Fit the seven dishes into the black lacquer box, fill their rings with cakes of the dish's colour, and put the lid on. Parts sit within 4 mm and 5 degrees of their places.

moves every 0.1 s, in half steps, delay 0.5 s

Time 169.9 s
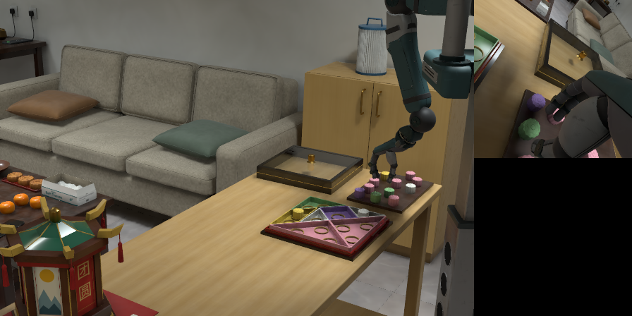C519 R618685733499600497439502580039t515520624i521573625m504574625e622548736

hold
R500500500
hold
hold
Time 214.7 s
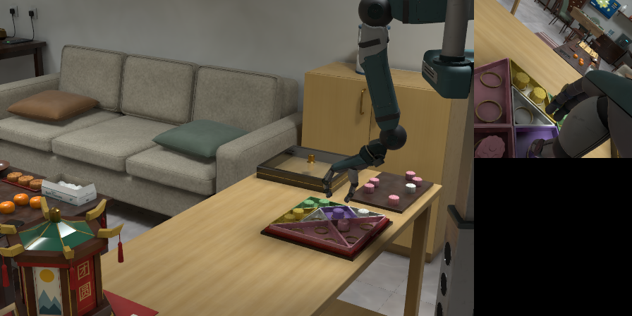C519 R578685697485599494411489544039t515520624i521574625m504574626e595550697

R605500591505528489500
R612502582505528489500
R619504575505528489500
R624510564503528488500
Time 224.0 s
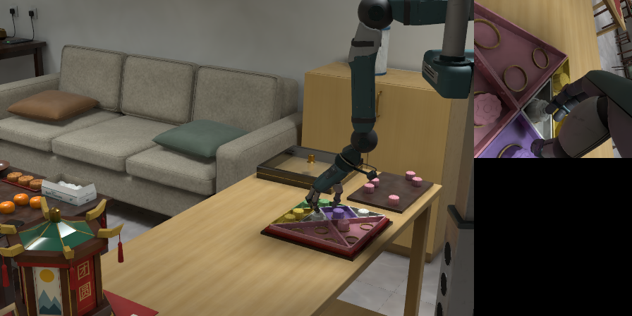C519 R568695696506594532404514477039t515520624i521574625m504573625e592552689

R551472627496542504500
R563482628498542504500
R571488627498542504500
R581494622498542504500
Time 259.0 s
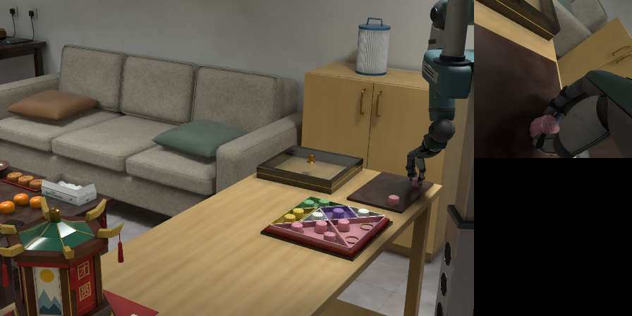C519 R655700769510599503468500595025t516526625i521566625m504567626e660560753

R391482430492464499500
R394488420492464499500
R397492411492464497500
R404494404492462497500
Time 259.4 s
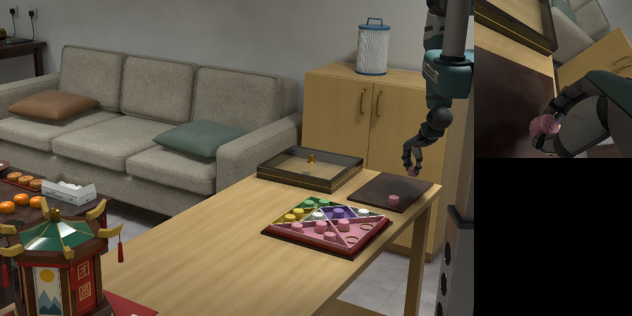C519 R648690766510599503461501592025t516527625i521566625m504567626e654549752

R410498398492462497500
R419500389494460497500
R426502384493460495500
R436502379493460495500
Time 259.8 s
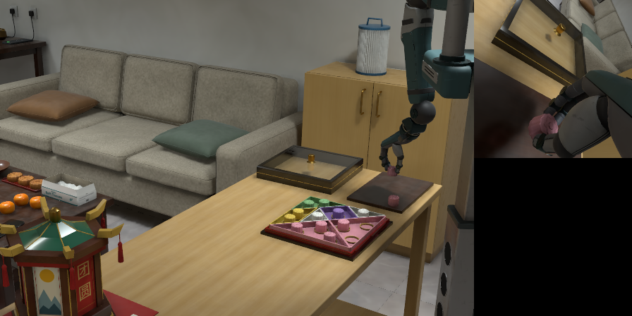C519 R627685752511599501440506580025t516527625i521566625m504567626e634544744

R443504374493460495500
R455508370493460493500
R465512369493460493500
R476518376495462493500
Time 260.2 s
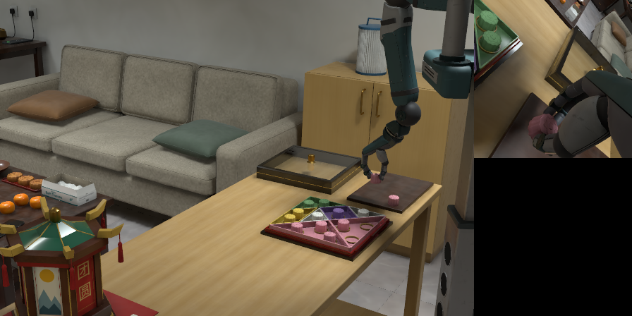C519 R610685732515599499421512560025t516527625i521566625m504567626e615542730

R485524391497466494500
R493528424498478496500
R497530456498488498500
R498520480
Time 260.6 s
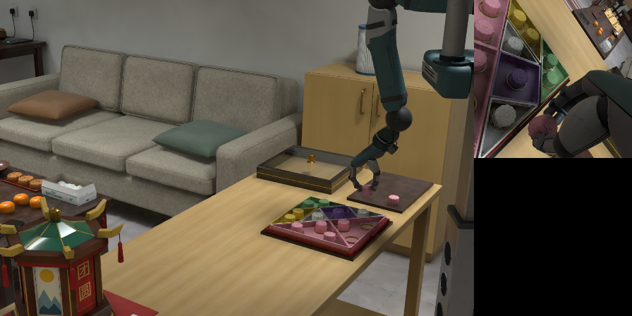C519 R599686707519598500408518535025t516527625i521566625m504567626e601542710

hold
R500500496
hold
hold
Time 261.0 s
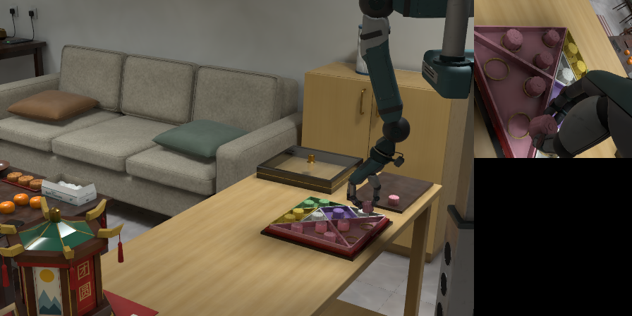C519 R597690687523597503403523512025t516527625i521566625m504567626e593546691

hold
R500514500
R502530502
R502536502
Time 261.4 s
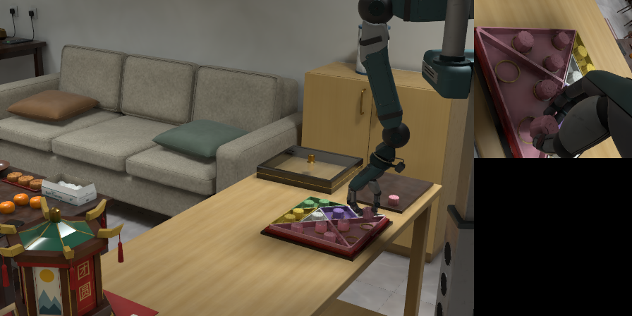C519 R596693684524597503403523510025t516527625i521566625m504567626e592549688

R500532502
R496518500
R492506503
R494502503
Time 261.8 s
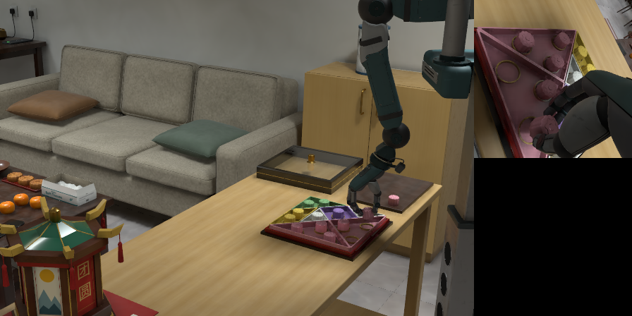C519 R596693684524597503403523510025t516527625i521566625m504567626e592550688

R498504500
hold
hold
hold
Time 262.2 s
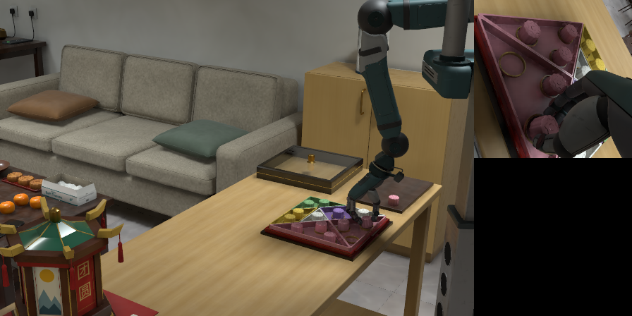C519 R596700685524597503403523510025t516527625i521566625m504567626e592556688

Rt499500499i500501500m500501499
Rt499492499i500507500m500508499
R500498500t499491499m500509499
R502496500t499493500m500506500
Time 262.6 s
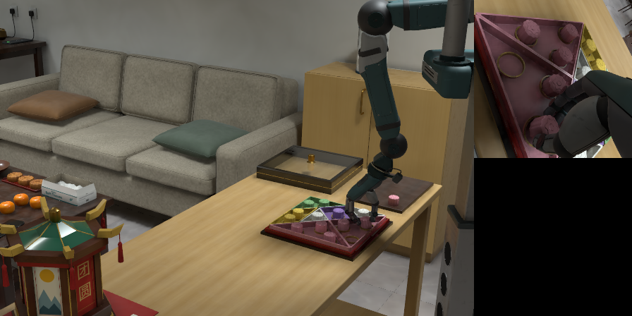C519 R595700685524597503403523510025t516527625i521566625m504567626e592556688

R502490500t500498500m500501500
R502476500t500501500
R506464499
R534472494
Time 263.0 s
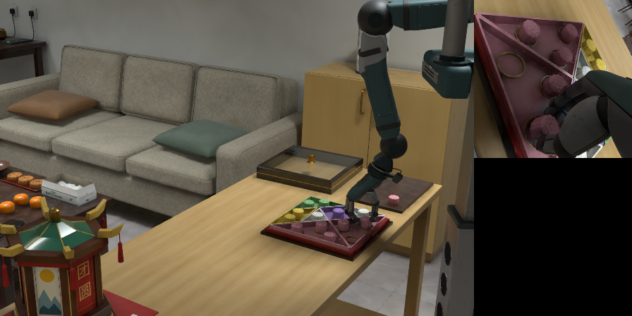C519 R595700685524597503403523510028t515525624i521568625m504569625e592556688

R559490487
R549504490
R520506496
R502488502
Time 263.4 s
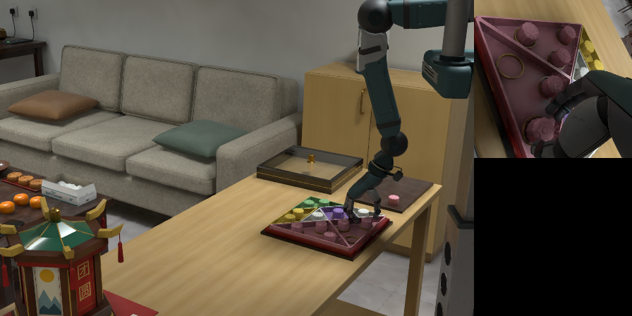C519 R596698685524597503403523510040t515519624i521573625m504574625e592554688

R499464506500502500500
R495448525500508502500
R492448549501518506500
R494466583503530510500
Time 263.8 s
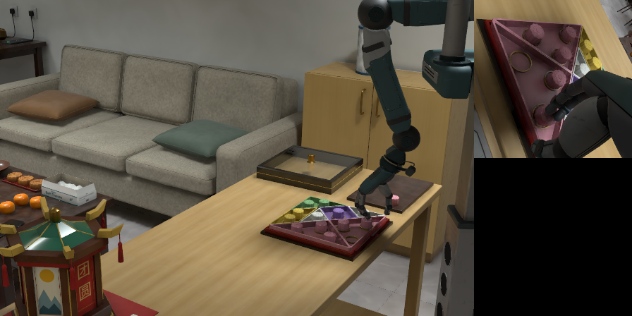C519 R604695683523597503403523510039t515520624i521573625m504574625e592553688

R501484611504540514500
R522496624506546513500
R549500623508548515500
R577500608508550515500
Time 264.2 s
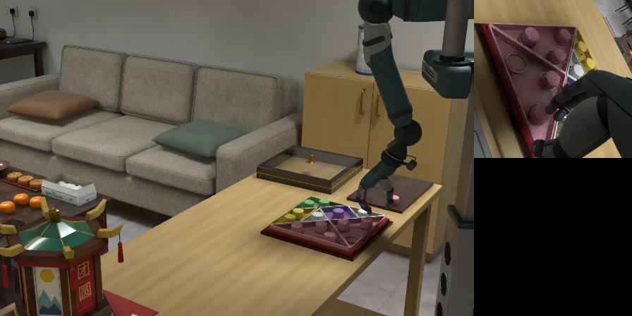C519 R604689685523597503403523513039t515520624i521573625m504574625e593547690

R595502592510550513500
R598510567509542511500
R585522542509534507500
R557534522506520503500
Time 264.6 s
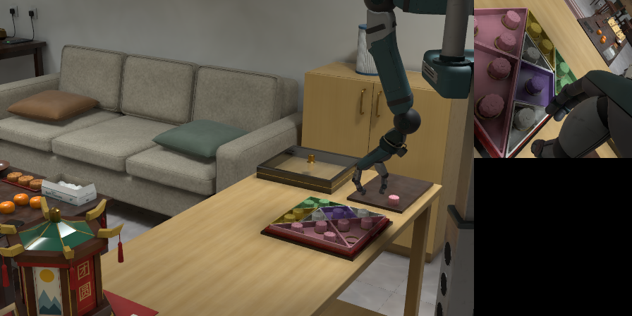C519 R603684704515599500408514538039t515520624i521573625m504574625e600544709

R527538511504510502500
R509526505
hold
R502502500
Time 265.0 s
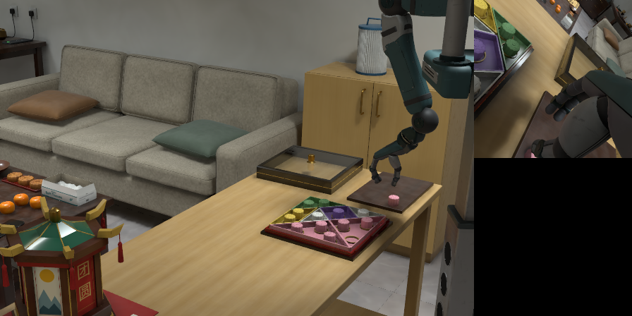C519 R619685723506600501425503566039t515520624i521573625m504574625e616550731

R502500500
hold
hold
R499518506
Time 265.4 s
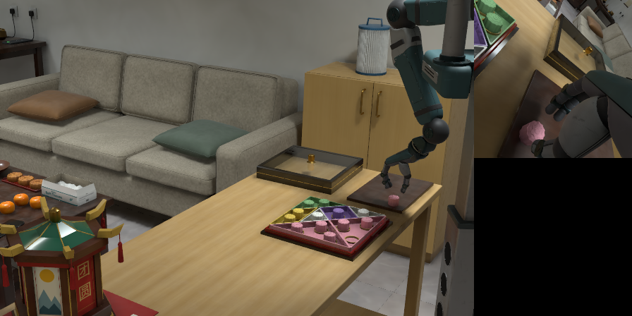C519 R626691726504600504432500573039t515520624i521573625m504574625e622559736

R497538510500502500500
R497546508
R498542502
R500526498
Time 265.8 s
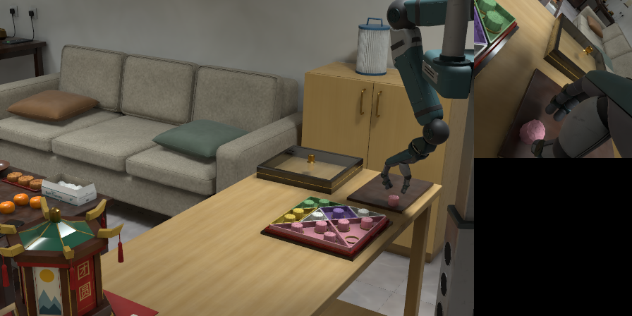C519 R627692726504600504432500573039t515520624i521573625m504574625e623559736

hold
hold
hold
Rt501505501i500497501m500497501
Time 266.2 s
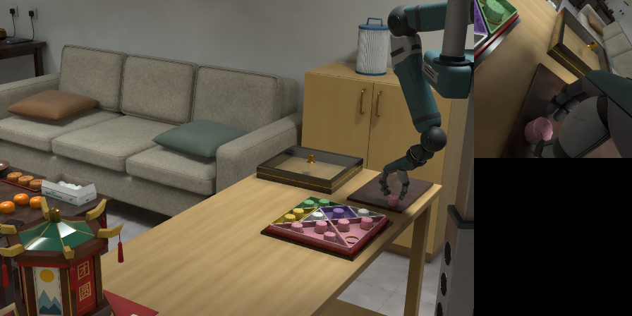C519 R626699728504600504433500574039t515520624i521573625m504574625e624564736

hold
Rt501505501m500497501
Rt501505500i500495500m500496500
Ri500495499m500496499
Rm500496499
hold
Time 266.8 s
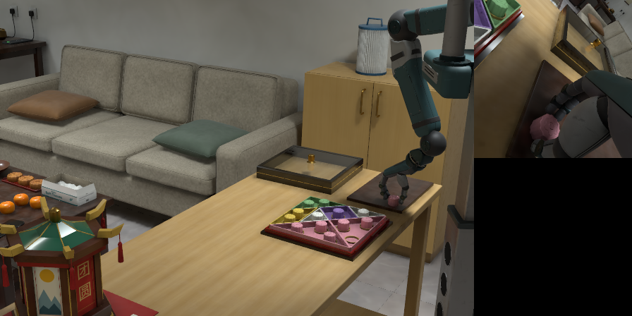C519 R626701728504600504433500574038t515520624i521573625m504573625e624568735

hold
hold
R500482500
R498462500
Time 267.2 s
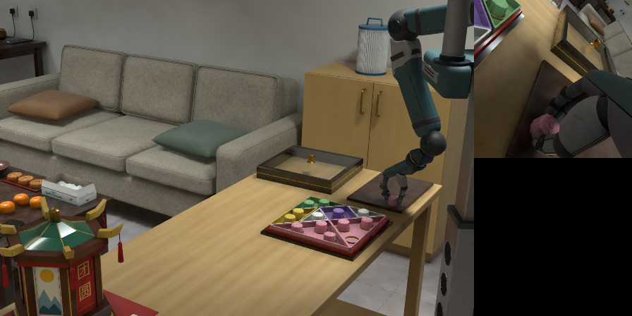C519 R626701728504600504433500574027t516526625i521568626m504569626e624568735

R487448493498496500500
R470444483496492502500
R444450464495486505500
R419462445493480507500
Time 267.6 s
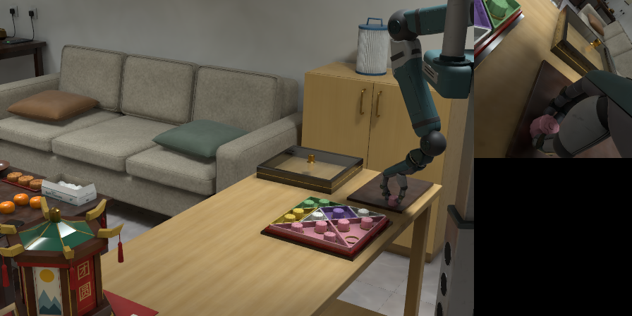C519 R626701728504600504433500574025t516526625i521566625m504567625e624568735

R407476428491474507500
R406484416491474505500
R411492406489474505500
R418498397489474505500
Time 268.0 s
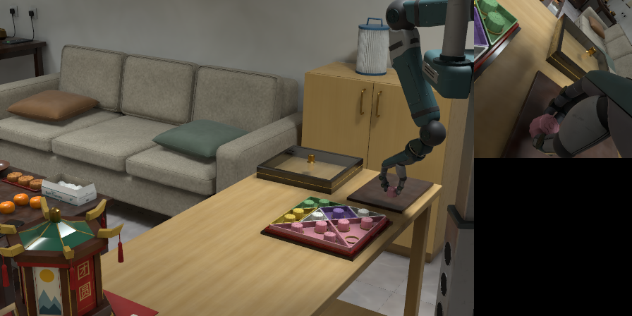C519 R623692726503600503431500572025t516526625i521566625m504567625e620558734

R427500390489474505500
R432502385488474503500
R442504382488474503500
R452508379488476501500
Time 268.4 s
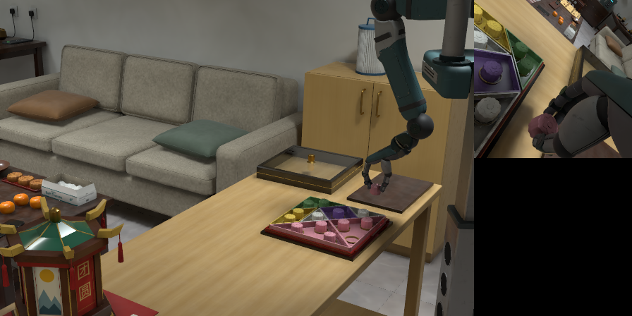C519 R606686713499600497420501560025t516526625i521566625m504567625e606551718

R465516385490478501500
R476520400490482501500
R486526431494488501500
R493528460496494500500
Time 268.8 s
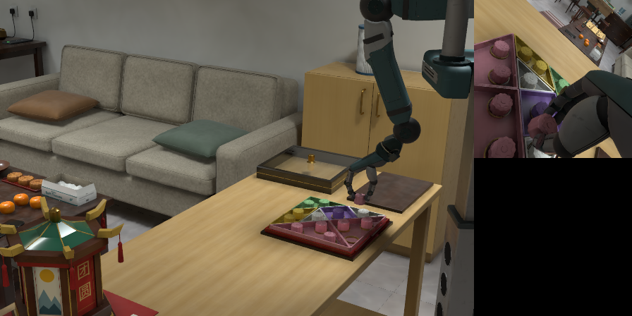C519 R591686691498599489410503544025t516526625i521566625m504567625e594549696

R498518482
hold
R500500498500500500500
hold
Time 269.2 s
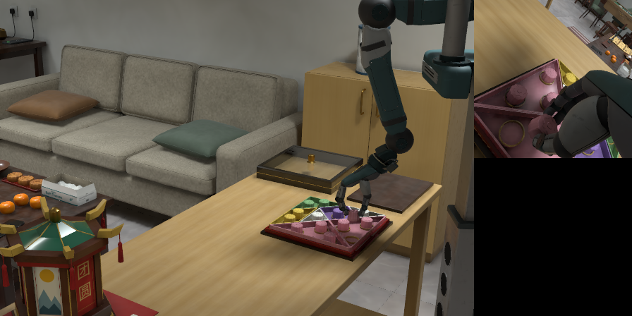C519 R584689669500598482404505529025t516526625i521566625m504567625e590550675

R500502500
R500514498
R502528498
R502534500
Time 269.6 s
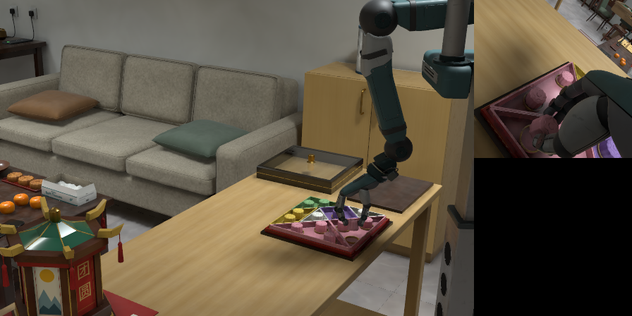C519 R583692663500598480404505526025t516526625i521566625m504567625e590554670

R500532502
R500520504
R501508506
R501502506
R500502504
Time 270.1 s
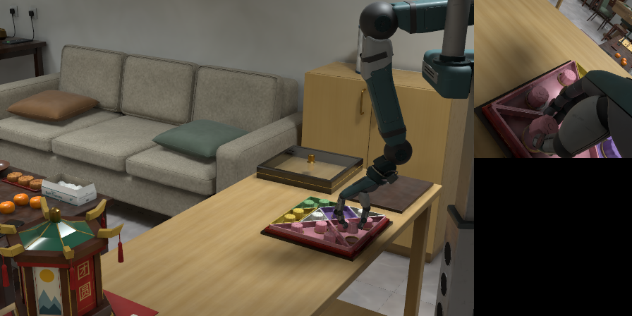C519 R583695663500598480404506526025t516526625i521566625m504567625e591557670

hold
hold
R500500500
hold
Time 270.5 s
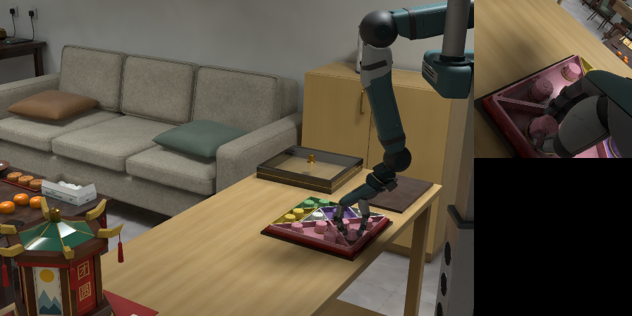C519 R583700664500598480404506526025t516526625i521566625m504567625e591561670

Rt499496500i500505500m500505500
Rt499495499i500506500
Rt499494499i500506500m500504500
Rt499497500i500502500
R500498500
R502496498
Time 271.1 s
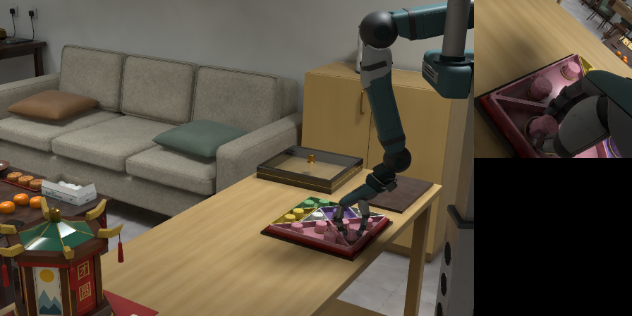C519 R583700664500598481404506526025t516526625i521566625m504567625e591562670

R502492498
R502480500
R504470496500498500500t501500500i500499500
R522476477500492500500
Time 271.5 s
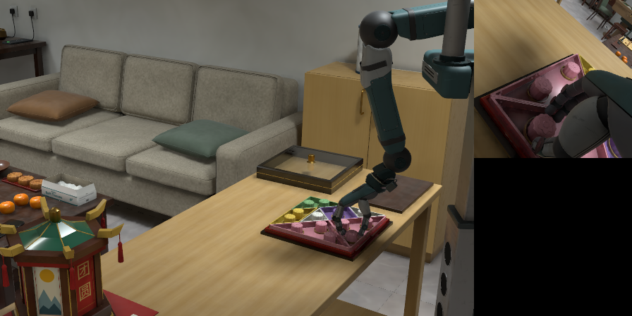C519 R583700664500598481404505526034t515523624i521571625m504571625e591562670

R542492459500486500500
R534504466500488500500t500501500
R514506484
R502486498
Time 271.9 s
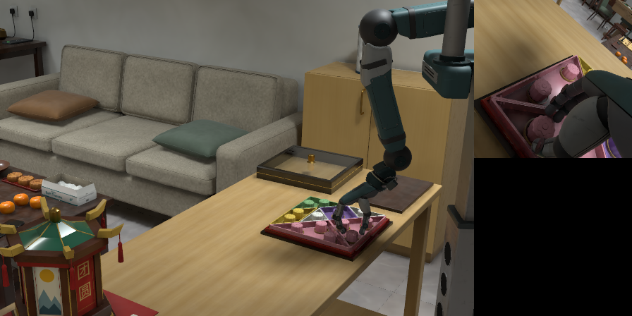C519 R583698664500598481404506526035t514521625i521572625m504572625e591560670

R498456500500500500500
R494422501
R490398503
R479384507
